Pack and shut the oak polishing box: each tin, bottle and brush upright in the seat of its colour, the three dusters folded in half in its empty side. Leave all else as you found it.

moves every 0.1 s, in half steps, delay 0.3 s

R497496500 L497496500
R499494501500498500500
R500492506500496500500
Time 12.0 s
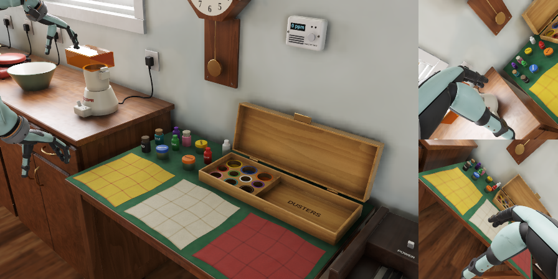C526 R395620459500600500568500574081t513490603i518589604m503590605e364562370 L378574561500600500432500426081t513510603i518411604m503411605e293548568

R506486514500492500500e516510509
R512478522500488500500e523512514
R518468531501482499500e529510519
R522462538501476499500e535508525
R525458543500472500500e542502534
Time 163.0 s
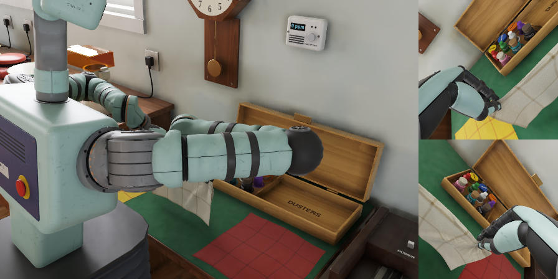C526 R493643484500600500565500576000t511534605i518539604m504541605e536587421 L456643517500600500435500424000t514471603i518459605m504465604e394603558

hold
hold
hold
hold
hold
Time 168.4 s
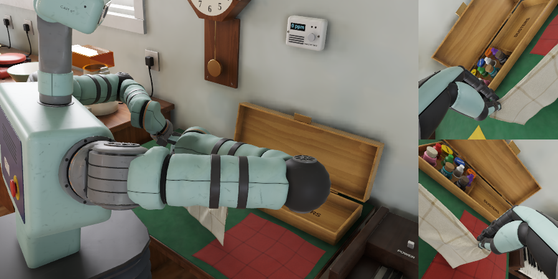C526 R503643463500600500580500560000t511535604i518538604m504542606e532588392 L474643503500600500420500440000t514471603i518459605m504465604e422603557

hold
hold
hold
hold
hold
hold
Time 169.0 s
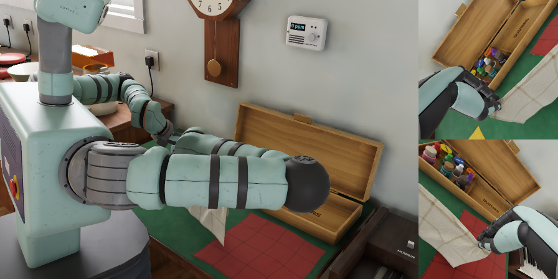C526 R503643463500600500580500560000t511535604i518538604m504542606e532588392 L474643503500600500420500440000t515471604i518459605m504465604e423603557

R501496499 L500496497
R507496498 L505496494
R515498495500498500500 L513498493500498500500
R524498492500496500500 L518498490500496500500
R532496489501496499500 L527496487500496500500
R539496488501496499500 L532496484500496500500
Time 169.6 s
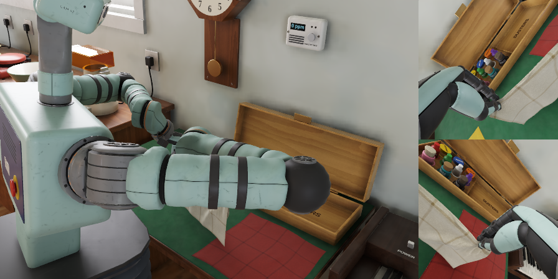C526 R504643463500600500580500560000t511535604i518538604m504542606e532587391 L475643503500600500420500440000t515471604i518459605m504465604e423603556

R548496487500494500500 L538496481500494500500
R551496487500494500500 L542494479500494500500
R552496486500494500500 L542496479501494499500
R552496486500494500500 L542496479501494499500
R551496487501494499500 L540496480500494500500e532508469
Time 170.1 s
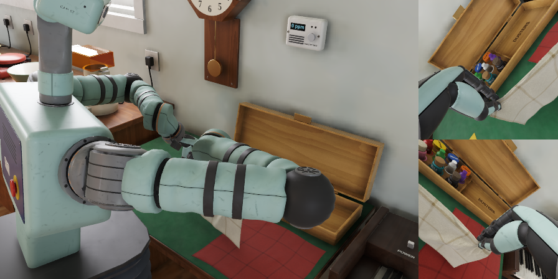C526 R514643460500600500578500563000t511535604i518538604m504542606e530587380 L483643500500600500423500437000t515471604i518459605m504465604e432602552

R551496487500494497500 L540496480499494499500
R551496487499494499500 L540496480499494499500
R551494487500494500500 L540494480501494499500
R551496487501494499500 L542494479501494499500
R551496487501494499500 L542496479499494499500
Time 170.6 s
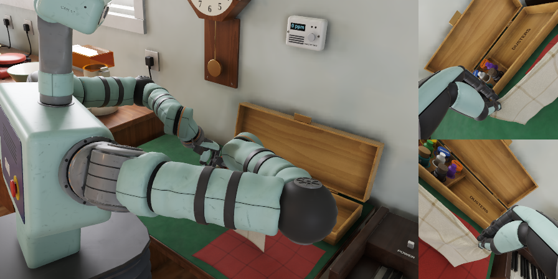C526 R529643457500600500574500568000t511535604i518538604m504542606e527584369 L496643494499600500427499432000t515471603i518459605m504465604e441602543

R551496487500494500500 L542496482499494499500
R549496489500494500500 L542496482500494497500
R545496490500494500500 L539496482500494497500
R542494490501494499500 L535496483
R535494492500496497500 L527494487500496500500
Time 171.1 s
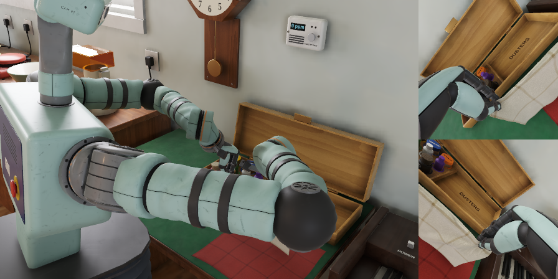C526 R544643454500600500569500572000t511535604i518538604m504542606e525582364 L508643489499600500431499428000t514471603i518459605m504465603e450601534

R525496494499498499500 L518496490e509508476
R515496495500498500500 L511496494500498497500
R507496498 L506496497
R503496500 L501496499
hold
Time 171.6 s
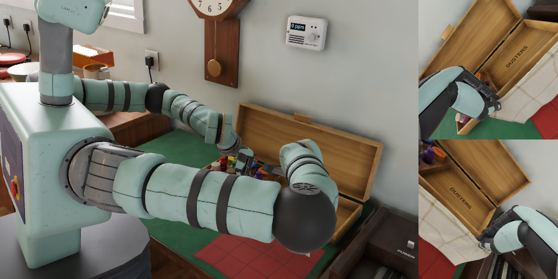C526 R555643452500600500566500575000t510535604i518538604m504543606e525582363 L518643485499600500434499425000t514471603i518459605m504465603e455601525

hold
hold
hold
hold
R497494500e501502501 L496494502e504504501
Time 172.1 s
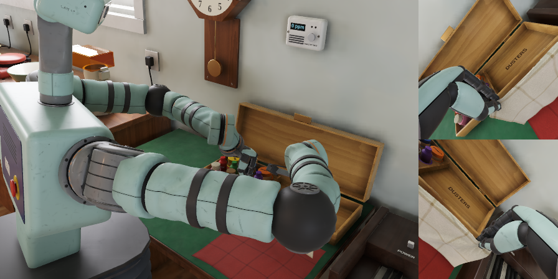C526 R557643451500600500566500575000t510535604i518538604m504543606e525582363 L519643484500600500434500425000t514471603i518459605m504465603e455602524

Re503506500 Le510508504
Re504514498 Le514510505
Re504518498 L499494501e517510508
R497492500e504520496 Le519510509
Re504524496 Le519510509
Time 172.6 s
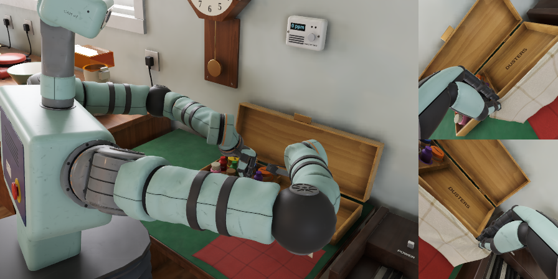C526 R557643451500600500566500575000t510535604i518538604m504543606e525582363 L519642484500600500434500425000t514471603i518459605m504465603e456602525

R497494500e504524498 Le517508508
Re506522500 L496496499e516508507
R497496500e504520501 Le514508505
R497498500e504518501 Le510506504
Re501514501 L496498502
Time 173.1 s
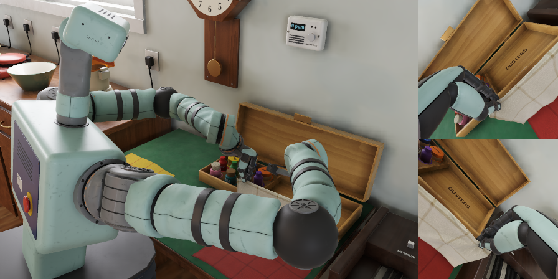C526 R557642451500600500566500575000t510535604i518538604m504543606e526588361 L519642484500600500434500425000t514471603i518459605m504465603e460605528

L496498502
hold
L497496500
hold
hold
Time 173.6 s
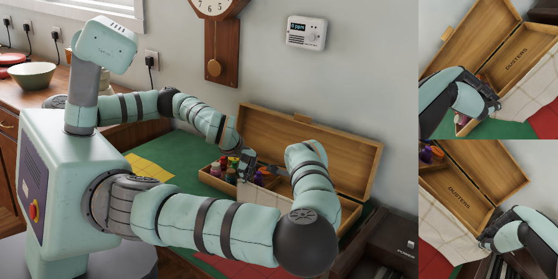C526 R557642451500600500566500575000t510535604i518538604m504543606e526591361 L519642484500600500434500425000t514471603i518459605m504465603e463605529

hold
hold
hold
hold
hold
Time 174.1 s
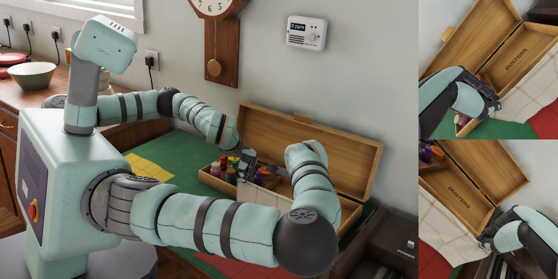C526 R557643451500600500566500575000t510535604i518538604m504543606e526591361 L519642484500600500434500425000t514471603i518459605m504465603e463605529

hold
hold
hold
hold
hold
hold
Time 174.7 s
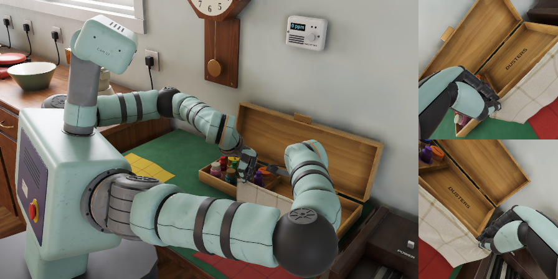C526 R557643451500600500566500575000t510535604i518538604m504543606e526591361 L519643484500600500434500425000t514471603i518459605m504465603e463605529

R499498501 L497498503
R499498504 L499498504e500494500
R503498508 L503498508e499490504
R506498511 L506498511e499498504
R510500515 L509500517
R512500519 L510500521
R515500522 L513502521
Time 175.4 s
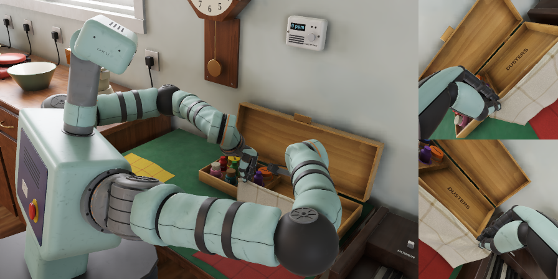C526 R558643453500600500566500575000t510535604i518538604m504543606e527592362 L520643485500600500434500425000t514471603i518459605m504465603e463603529

R516500524499498499500 L515502522500498500500
R516500524 L516500524
R516500524 L515502525500500500500
R516502524 L515504525
R516506524 L515504525
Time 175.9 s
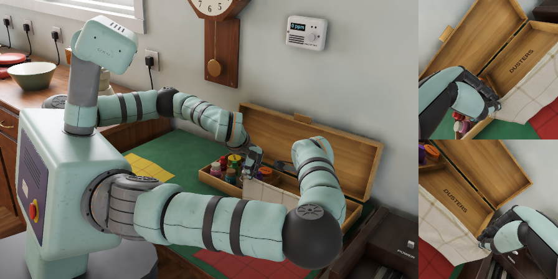C526 R562644458500600500565500576000t510535604i518538604m504543606e530594367 L524644491500600500435500424000t514471603i518459605m504465603e462606531

R515508522503500497500 L513508521
R513512521 L512512519503500497500
R512516517503500497500 L512516517
R512518514504500496500 L512518517503500497500
R510518515 L510518515504500496500
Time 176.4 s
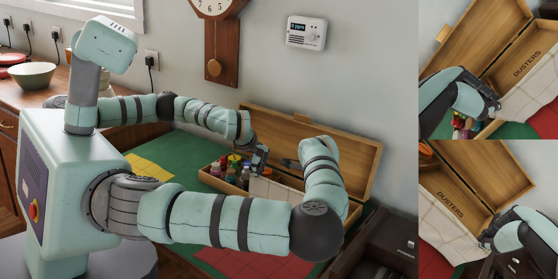C526 R567646465501600500565499576000t510535604i518538604m504543606e533597374 L529646497500600500435500424000t515471603i518459605m504465603e461610532

R510518515503500497500 L509520517504500496500
R512518517504500496500 L509520517503500497500
R512518517 L510518515503500497500
R512516517504500496500 L512516517504500496500
R512516517505500494500 L510516518504500496500
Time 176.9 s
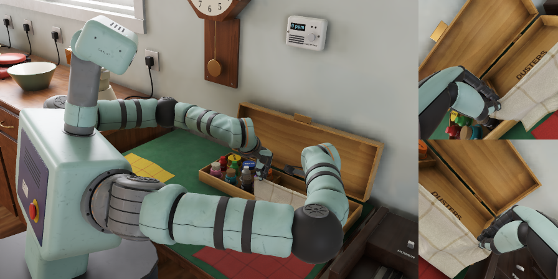C526 R571652469503600503565496576000t510535604i518538604m504543606e535602378 L533652502502600503435504424000t514471603i518459605m504465603e460614532

R512516517505500494500 L510516518504500496500
R512516517504500496500 L512516517505500494500
R513514518504500496500 L512516517505500494500
R515514517504500496500 L512516519504500496500
R513514518504500496500 L512514519504500496500
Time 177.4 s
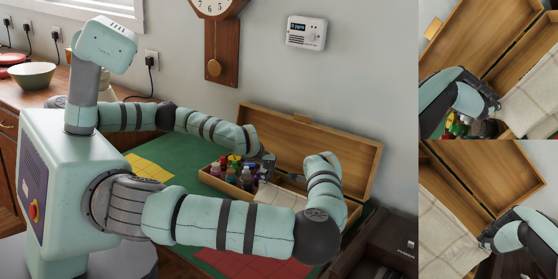C526 R575658474507600507565490576000t510535604i518538604m504543606e536607382 L537658507506600507435509424000t514471604i518459605m504465603e460618532

R513514518505500494500 L513514518504500496500
R513512518505500494500e502512524 L513512518504500496500
R515510519504500496500 L513510518504500496500
R513510521504500496500 L513510521504500496500
R515510519505502494500 L515512522505500494500
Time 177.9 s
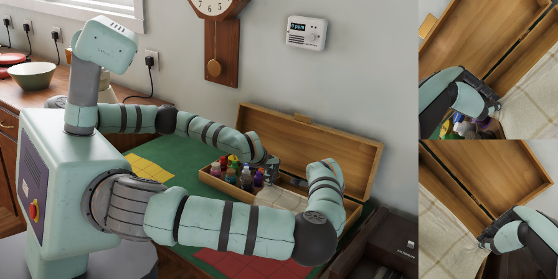C526 R580663479510599512564485575000t510535604i518538604m504543606e536611386 L542663512509599512436515425000t514471604i518459605m504465603e460620531

R516508521505500494500 L515510522505502494500
R516508521505500494500 L513508521504500496500
R515508519505500494500 L513508521504500496500
R515508519505500494500 L515508519505500494500
R515508519504500496500 L513508521505500494500
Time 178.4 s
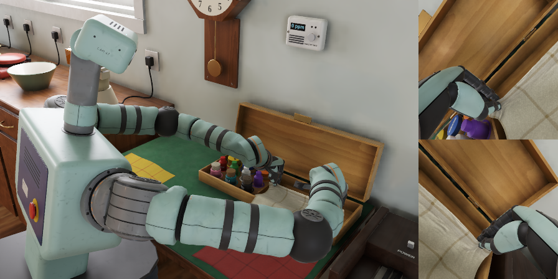C526 R585666485514598516563479574000t510535604i518538604m504543606e536615392 L547667518513598516436521426000t514471604i518459605m504466603e460621530

R516508521504500496500 L515508522504500496500
R516506521 L515508522503500497500
R516506521503500497500 L515506522503500497500
R515504519 L515504519
R512504517503500497500 L512504517503500497500
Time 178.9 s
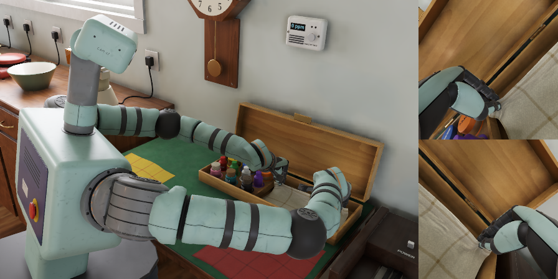C526 R590670491517596520563474573000t510535604i518538604m504543606e536619399 L552670524517597520437526427000t514471604i518460605m504466603e461622528

R509502514 L507502515
R506500511 L505500513
R503498508501502499500 L503500508501500499500
R500498503
R497498500501500499500
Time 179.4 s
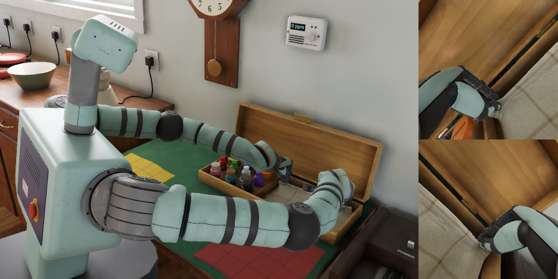C526 R594672496519596522562472573000t510535604i518538604m504543606e535621406 L556672529518596522438528427000t514471604i518460605m504466603e462622524

R497496500 L496496502
L496496502
hold
hold
R493498496t507532482i496481489m500488493 L493498496i496522487
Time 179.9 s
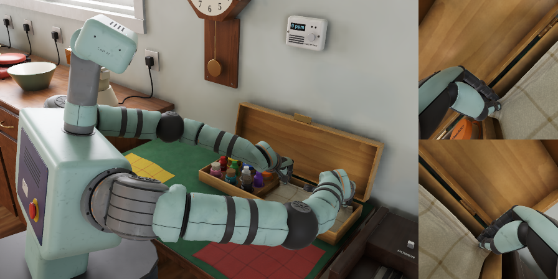C526 R595672497519596522562470572000t510535604i518538604m504543606e535622408 L557672530519596522438529427000t514471604i518460605m504466603e462622523

R490502493t505524489i498487493m500492495 L491502495t501477491i497515492m500502498
Rt503505497i500503500m499502498 L491500497t499493498i499499499m500489501
Rt502490500i500516501m499512499 Lt498504501i500485502m499482503
Rt503487500i500517501m500513499 Lt498506501i499484501m500482502
Rt504486501i499517500m500511500 Lt498509501i499486499m501486501
Rt502493500i499508500 Lt499505501i499495499m501494500
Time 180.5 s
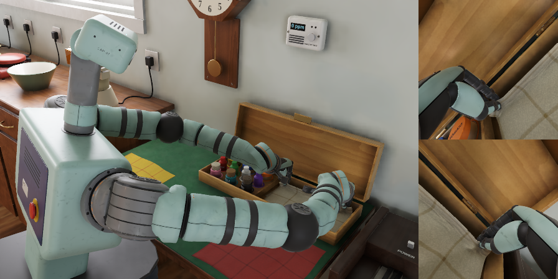C526 R594673496519596522562470572000t510536604i518539604m504543606e535622407 L556673529519596522438529427000t514470604i518458605m503463603e462623524

Rt500498500i500501500m500505501 Lt500501500i500500499m501496500
Rt500501500 L497498500499502499500
hold
Rm500502501 L496498502500500500500
Rm500501501
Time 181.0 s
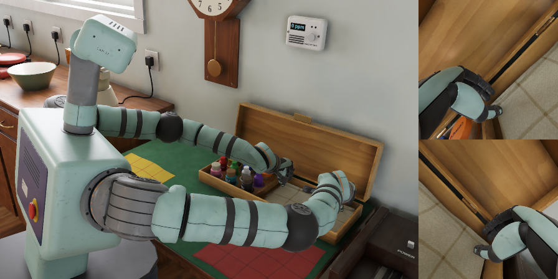C526 R594673496519595522562470572021t513523604i517557605m503555604e535622407 L556673529519596523438529427020t512477605i517444605m504445605e462623524

Lm500499501
Rm500500501
R494492497m500499500 L496492499
R493484496m500499500 L494486497t500501500
R491472495 L491472495m499500500
R487462493t500499500i500501500 L488462492
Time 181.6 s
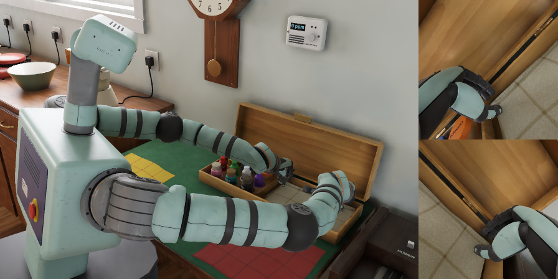C526 R595673496519595522562470572020t513524604i518555605m503557606e535622407 L556673529519596522438529428019t513476604i518445605m504444605e462623524

R483456486 L483456486
R477458481499500501500t500498500i500502500m500501499 L477456481t500502500i500498500m500499499e498482517
R472464474497500503500 L472464474499500501500
R467472468497500503500t500497500i500503500m500502500 L468474470497500503500t500503500i500497500m500498500
R465478464496500504500e500478462 L467480466496500504500
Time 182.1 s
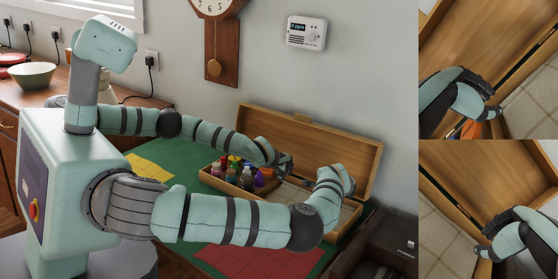C526 R593666494520595522562470572020t513523604i518555605m503556606e536619402 L554666527519596522438529428020t513477604i518445605m503444606e461621527

R465482464496498504500t500497500i500503500m500502500e500478465 L464482466496500504500t500503500i500498500m500497500
R464482466496498504500m500502500 L464482466496500504500t500502500
R464482466496500504500t500498500i500502500m500503500 L465482464496500504500t500502500i500498500m500497500
R465480464496500504500m500502500 L467482466
R465482464t500498500i500502500m500502500 L465482464497500503500t500502500i500497500m500498500e500496500
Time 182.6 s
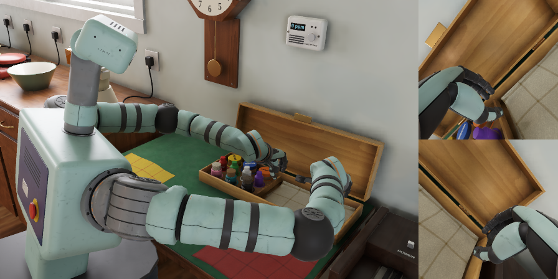C526 R585659485517597520563474573026t513520604i518559605m503558605e537613390 L547659518517597520437526427025t512480604i518442605m503442605e459619532

R465482464497500503500t500498500 L465482464494500503500
R465482464494500503500t500497500i500502500m500502500 L465482464496500504500t500503500i500497500m500498500
R467482466494500503500i500502500m500502500 L464482466496500504500
R467482466496500504500t500497500i500503500m500503500 L465482467t500503500i500498500m500497500
R465482464496500504500 L467482466497500503500
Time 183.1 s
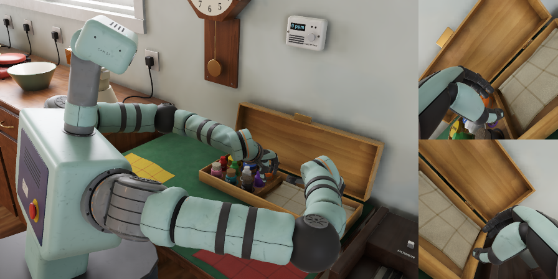C526 R576655475514598517563478574031t513518604i518561605m503561605e535608379 L538655508515598516436522426031t512482604i518439605m503438605e459619533

R465480464496500504500t500498500i500502500m500502500 L465482464496500504500t501502500i500498500
R469482468 L468484467496500504500
R472486474497500503500t500498500m500501500 L472486474t500502500m500499500
R481490482t500499500 L480488481499500501500
R487492490 L486492489t500501500
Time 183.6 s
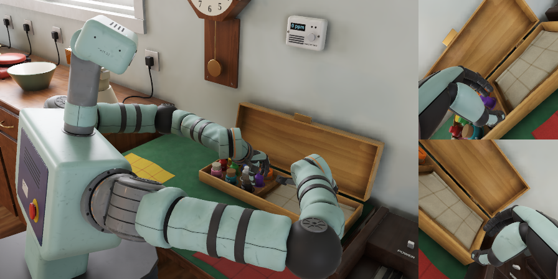C526 R567651465511599513564483575038t513515604i518565605m503565605e532602369 L529651498512598513435518426037t512485604i518436605m503435605e459619532

R493494496499500501500 L493494496499498501500
R496496499
hold
hold
R496498499 L494498497
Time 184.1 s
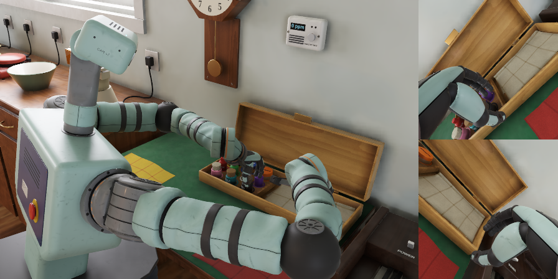C526 R563649460510599512565485575039t512513604i518565605m503565605e530599365 L525649493510599512435515425039t513487604i518435605m503434605e460617531

R493500496t500499500i500501500 L491500495i500499500
R490502490499500501500 L488504489499500501500
R487506485496500502500m500501500 L487506485497500503500t500501500m500499500
R482510478496500502500 L484510479497500503500
R478512474497500503500i500501500 L478512474497500503500i500499500e504492493
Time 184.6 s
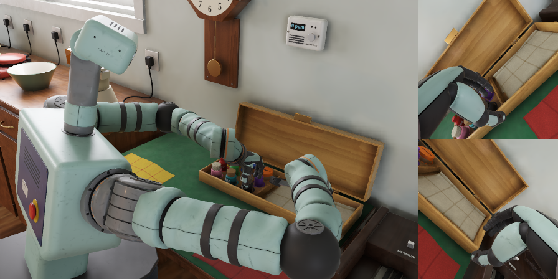C526 R563650459509599511565485575040t512513604i518565605m503565605e529599365 L524650492510599511435515425040t513487604i518435605m503434605e461617530

R477514470496500504500m500501500 L477514470494500503500t500501500e507488493
R475516468496500504500t500499500i500501500 L474516467493500504500t500501500m501499500e507486490
R475518468496500504500 L474518467495500506500e510480487
R474518467494500503500t500498500i500501500m500501500 L475516468496500504500t500501500i500499500e510478487
R472518468493500504500 L475518468496500504500m500499500e508490486
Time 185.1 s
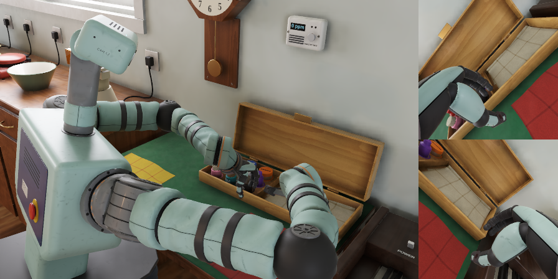C526 R558654452507599508565490575041t512513604i518566605m503567605e527598360 L520654485507599508435510425042t513488604i518433605m503434605e462616528

R475518468495500506500i500502500m500502500 L474518467495500506500t500502500i500498500m500499500
R475520468495500506500 L475518468492500506500
R475522471492500506500 L477522470492500506500m500499500e505506486
R478526474 L478526474e507498484
R481532476 L481530476e505506483
